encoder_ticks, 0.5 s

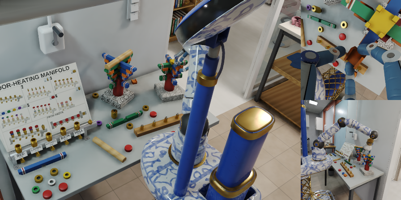R joints 39 40 -17 76 37 87 45, 459 -297 978, 18 49 -85, -27 -81 -52, 26, tips 0 -19 145, 20 10 146, -20 10 146. Torso joints 490. Base. Camera -528 791 1964, 56 -52 -64, -62 -78 9
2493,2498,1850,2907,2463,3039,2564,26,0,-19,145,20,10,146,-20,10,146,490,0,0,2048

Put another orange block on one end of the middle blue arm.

2493,2499,1851,2911,2464,3034,2561,12,0,-19,145,16,9,145,-16,9,145,490,0,0,2048
